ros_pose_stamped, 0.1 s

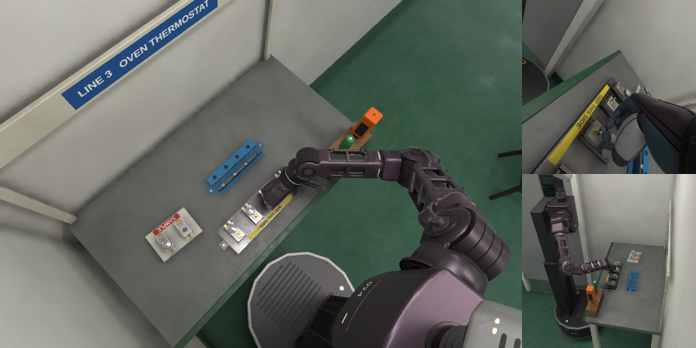R 383 -142 868, 17 -4 -98, 6 100 -4, 1, tips 14 27 90, 16 44 91, 5 37 58, -8 35 51, -18 33 47. Base. Camera 301 105 1824, 16 -28 -95, -76 -65 6
pose: {position: {x: 0.3827, y: -0.1418, z: 0.8677}, orientation: {x: 0.029, y: 0.996, z: -0.020, w: 0.085}}
gripper: {position: 0.0008}
thumb: {thumb_x: 0.0144, thumb_y: 0.0269, thumb_z: 0.0903}
index: {index_x: 0.0159, index_y: 0.0438, index_z: 0.0913}
middle: {middle_x: 0.0052, middle_y: 0.0367, middle_z: 0.0576}
ring: {ring_x: -0.0082, ring_y: 0.0345, ring_z: 0.0512}
little: {little_x: -0.0183, little_y: 0.0332, little_z: 0.0466}
base: {forward: 0.0000, left: 0.0000, turn_left: 0.000}

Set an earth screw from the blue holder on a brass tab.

pose: {position: {x: 0.3828, y: -0.1427, z: 0.8644}, orientation: {x: 0.028, y: 0.996, z: -0.020, w: 0.081}}
gripper: {position: 0.0000}
thumb: {thumb_x: 0.0146, thumb_y: 0.0298, thumb_z: 0.0891}
index: {index_x: 0.0160, index_y: 0.0417, index_z: 0.0901}
middle: {middle_x: 0.0051, middle_y: 0.0366, middle_z: 0.0584}
ring: {ring_x: -0.0082, ring_y: 0.0346, ring_z: 0.0511}
little: {little_x: -0.0181, little_y: 0.0332, little_z: 0.0465}
base: {forward: -0.0002, left: 0.0000, turn_left: 0.000}
